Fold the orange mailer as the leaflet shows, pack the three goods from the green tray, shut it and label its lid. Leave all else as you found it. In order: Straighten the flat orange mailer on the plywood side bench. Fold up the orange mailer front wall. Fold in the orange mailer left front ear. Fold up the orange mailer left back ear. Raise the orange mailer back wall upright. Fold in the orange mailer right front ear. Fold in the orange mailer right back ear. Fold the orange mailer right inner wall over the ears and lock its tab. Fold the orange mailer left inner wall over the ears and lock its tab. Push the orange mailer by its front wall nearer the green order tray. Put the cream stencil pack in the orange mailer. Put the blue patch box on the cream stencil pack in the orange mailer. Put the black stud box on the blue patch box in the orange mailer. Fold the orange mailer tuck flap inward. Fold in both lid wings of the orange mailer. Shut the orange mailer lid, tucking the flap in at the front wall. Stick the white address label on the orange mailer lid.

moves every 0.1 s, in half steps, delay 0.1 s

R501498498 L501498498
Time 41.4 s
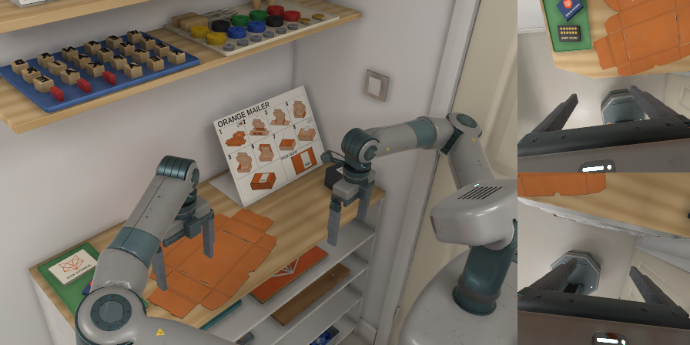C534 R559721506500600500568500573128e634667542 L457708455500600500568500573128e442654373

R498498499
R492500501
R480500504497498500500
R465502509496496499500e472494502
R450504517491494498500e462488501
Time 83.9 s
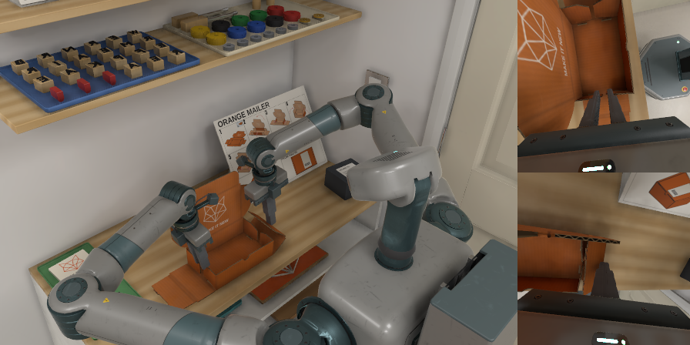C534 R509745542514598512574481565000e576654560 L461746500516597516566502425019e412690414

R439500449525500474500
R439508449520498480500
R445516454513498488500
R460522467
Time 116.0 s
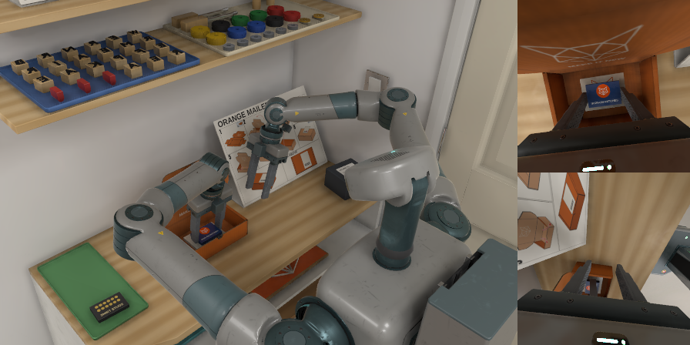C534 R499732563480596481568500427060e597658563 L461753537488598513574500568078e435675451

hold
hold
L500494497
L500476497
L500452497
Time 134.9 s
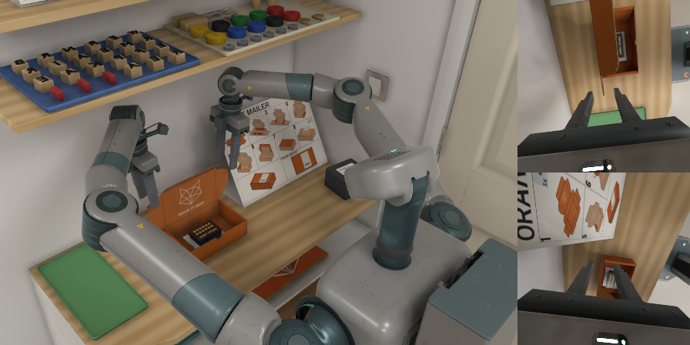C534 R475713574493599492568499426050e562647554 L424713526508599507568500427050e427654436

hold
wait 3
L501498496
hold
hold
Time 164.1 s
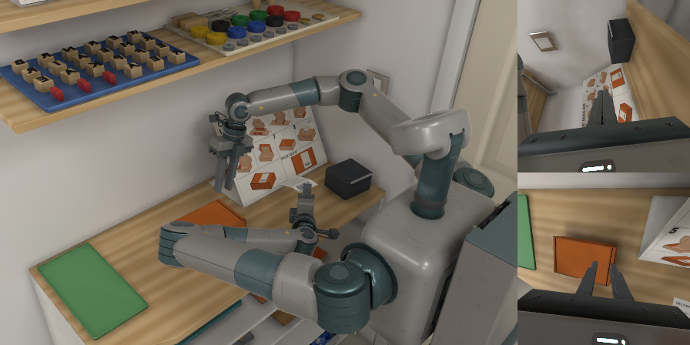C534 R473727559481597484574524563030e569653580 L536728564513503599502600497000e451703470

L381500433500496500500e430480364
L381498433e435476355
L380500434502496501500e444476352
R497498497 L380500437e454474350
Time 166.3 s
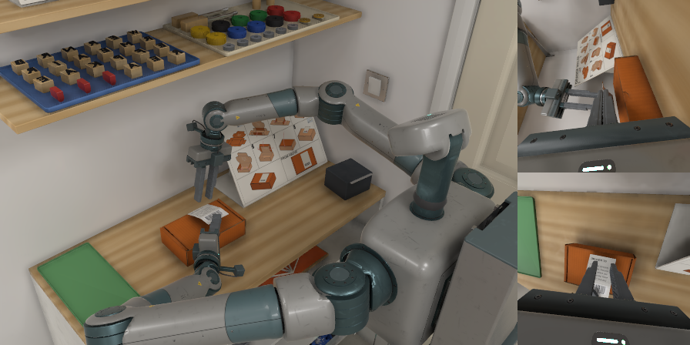C534 R458731552484598486574521564030e554657569 L470733535507502600503600497000e432694399

hold
R503500500503500497500 L503500500
R500520494509500489500 L506510500494500495500
R496542489517500480500 L506522500488500492500
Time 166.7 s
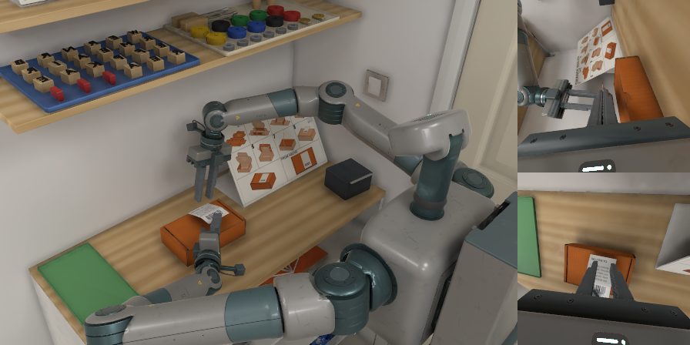C534 R458731552484598486574521564030e554657569 L470733535507502600503600497000e432693400

R495558485521500476500 L507530498484500488500
R496560489521500476500 L505530497483500485500
R500550494515500483500 L505522497486500488500
R503540500
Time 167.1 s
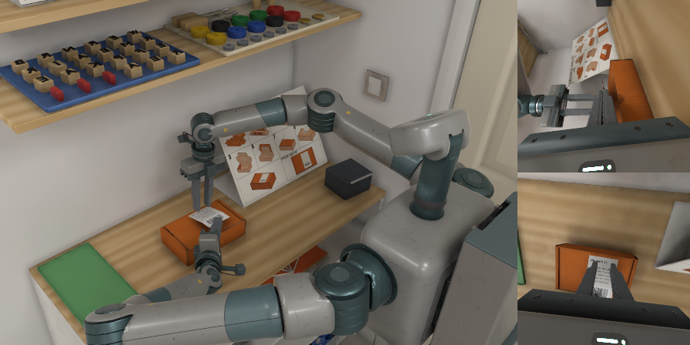C534 R457738551494600495575508565030e545660560 L471737535507508599507599491000e432693400

R504526501
R504516501 L504498501499500502510
R503512500501500498500 L504496501500502500509
L503496500
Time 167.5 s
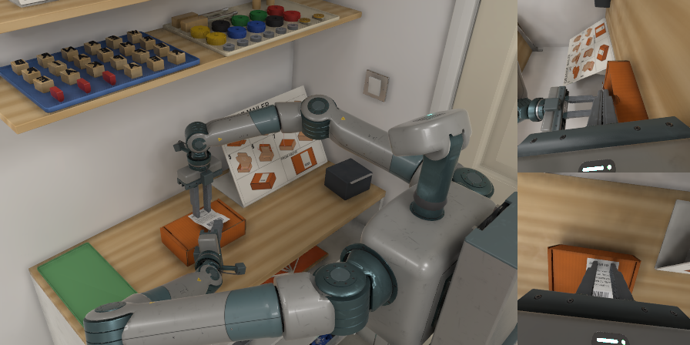C534 R457743550499600499575501566030e542662557 L471739534507512599512598487000e432692400

R503512500 L499496489500500500500
L497494473
L495492451e507494447
L493488432498500499500e511488424
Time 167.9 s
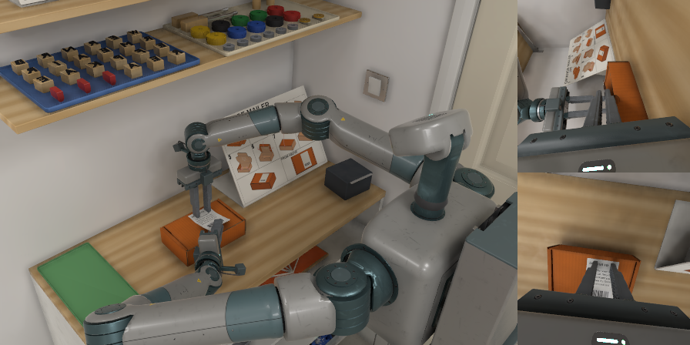C534 R457743550500600500575500566030e541662557 L471739533508512599511598487008e432692398

L485476420489500491500e515464407
R504510498 L476466415478500483511
R505500497 L462456422470500476500
R509488492 L456452432468502472527
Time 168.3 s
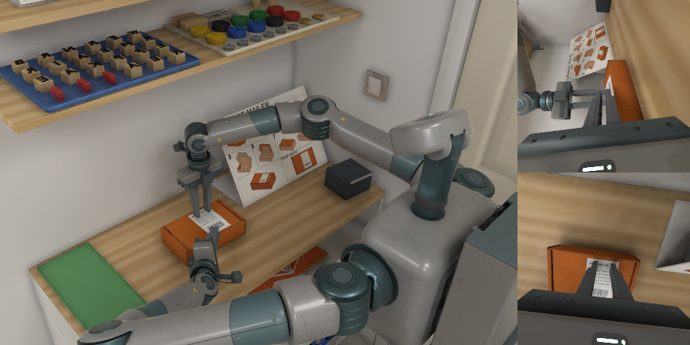C534 R457743550500600500575500566030e541662557 L468736521508517598515597482013e434687384

R519486482 L456454448471502475500e527430427
R528486471 L459456462476502479500e521436452
R533490465 L465460470479500482500
R533494465 L467464477482500484520
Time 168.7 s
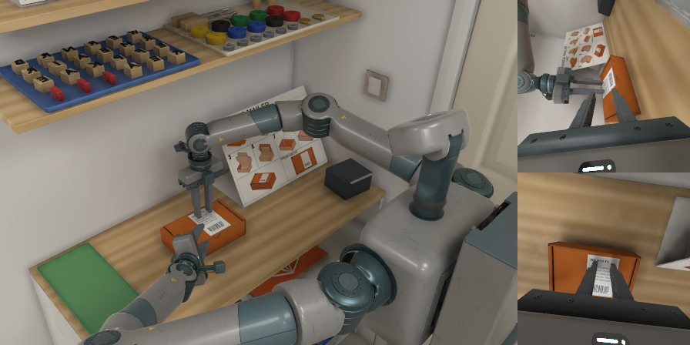C534 R459742548500600500575500566030e543660558 L461729511512532594529590466040e439675370

R524500476 L469470484485500487500
R515502486 L472476489488500489500
R508504494 L478480491491500492500
R505506497 L478482491491500492500
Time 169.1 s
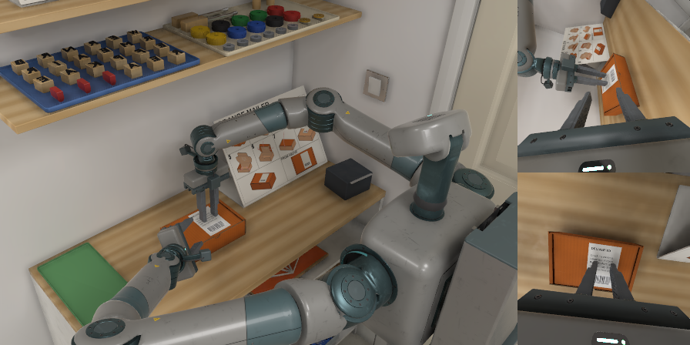C534 R463742544500600500575500566030e545658560 L456725508515538591535584459060e441664368

R505506497 L478484491490500494500
R505506497 L477484493490500494500
R505504497 L478484491490500494500e501498498
R504506498 L480484493491498495500e501502496
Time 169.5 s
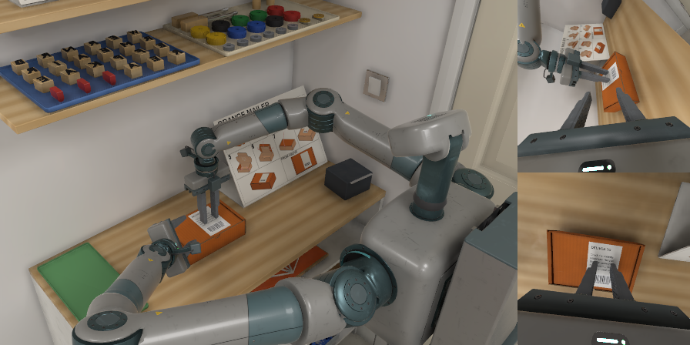C534 R463743543500600500576500566030e545658560 L451722506517542589540580454060e442660368

R504510498 Le500504500
R503514500
L500496500498500499500
R504508498
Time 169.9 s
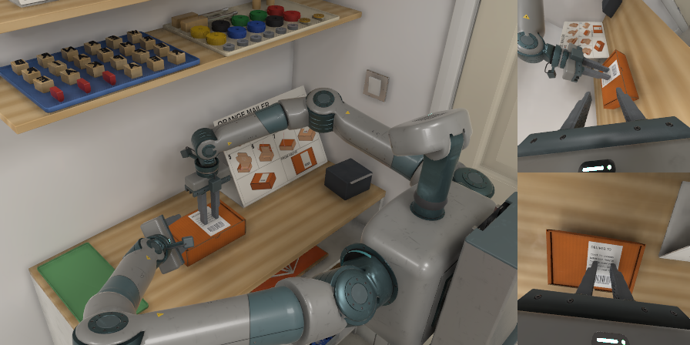C534 R463744543500600500576500566030e545658561 L449720505518545587542577452060e442659367

R507496495
R513484488
R532482467e512476505
R542486455e513472506
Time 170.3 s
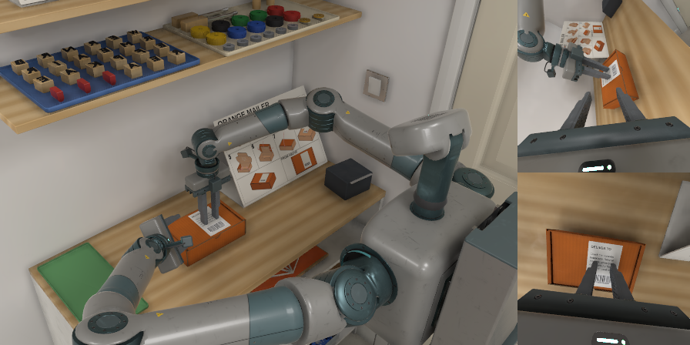C534 R464743542500600500575500566030e545658561 L448720506518546587542576451060e442660367

R538502459e510486506
R527518473e503500503
R511522488e497512500
R504520495
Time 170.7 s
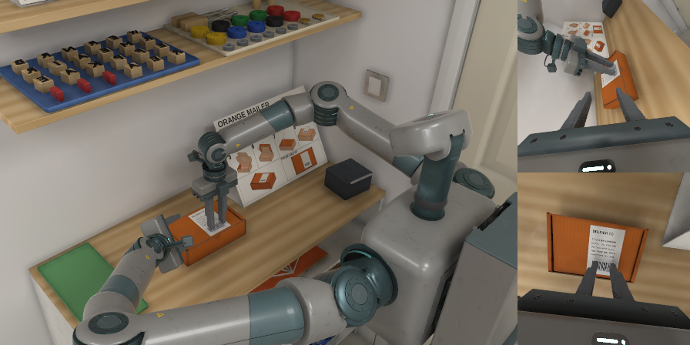C534 R469743536500600500575500566030e548654562 L448720505518545587542576451060e442660367

hold
R504508498
R504490498
R510468501497500500513
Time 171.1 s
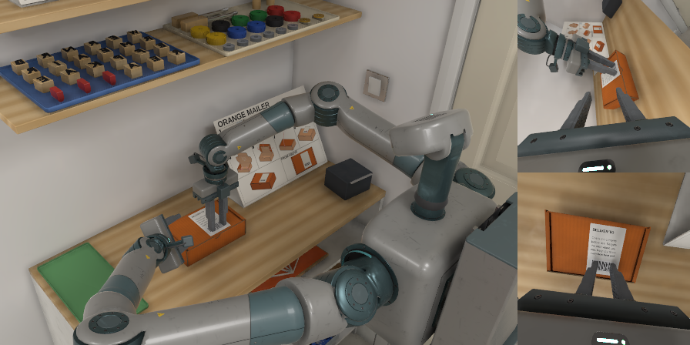C534 R469744536500600501576500566030e548654562 L449720505518546587542576451060e442660367

R523442510496500505500
R541422520492500509513
R554418526489500512500
R557418529489500512514
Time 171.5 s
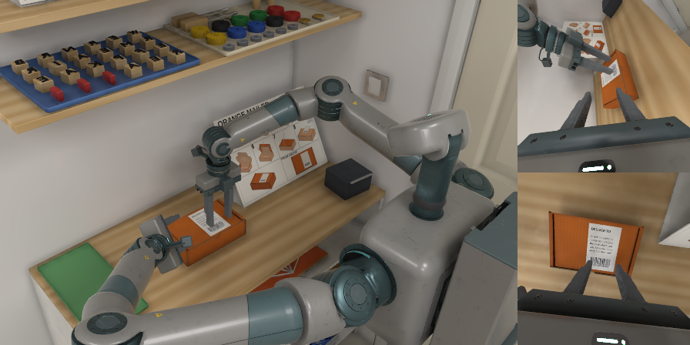C534 R472737537498600499575503566057e552650566 L448720505518545587542576451060e442660367

R556420530489500512500e584460550
R550428525491500511500
R535450518
hold
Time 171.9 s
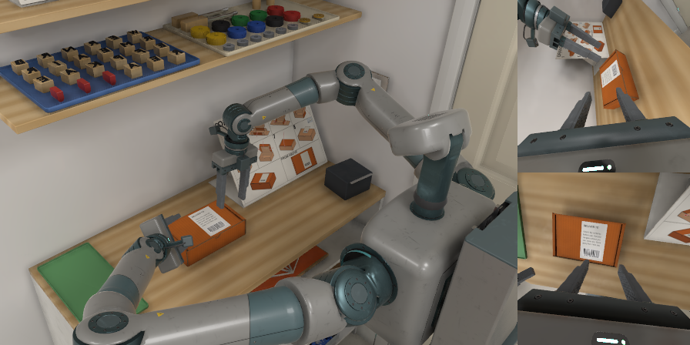C534 R481724542490599493575512565071e567643575 L448720506518546587542576451060e442660367

R509490502497500500500
hold
hold
R504498501
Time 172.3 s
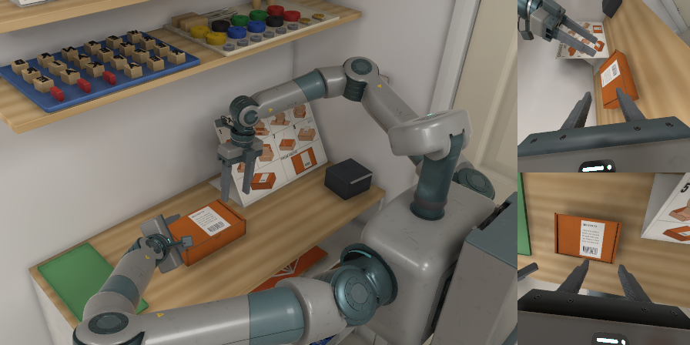C534 R483721543489599491575514565071e570642576 L448720505518546587542576451060e442660367

hold
hold
R504500501 L504498498
hold
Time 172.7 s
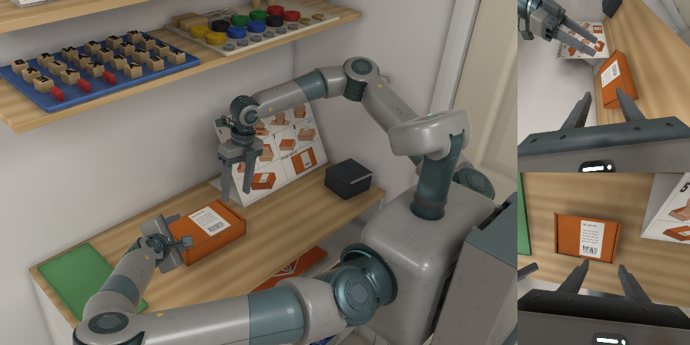C534 R483721543489599491575514565071e570642577 L448720506518546587542576451060e442660367

hold
hold
hold
hold
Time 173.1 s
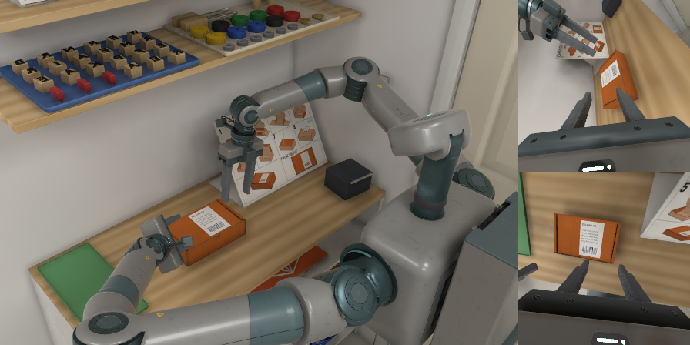C534 R483721543489599491575514565071e570642577 L448720505518546587542576451060e442660367

hold
hold
hold
hold
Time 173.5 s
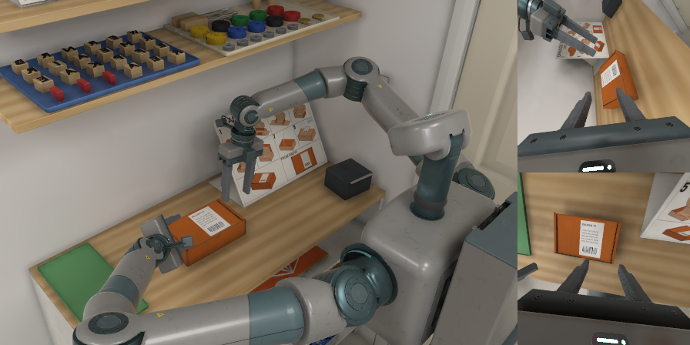C534 R483721543489599491575514565071e570642577 L448720505518546587542576451060e442660367

done
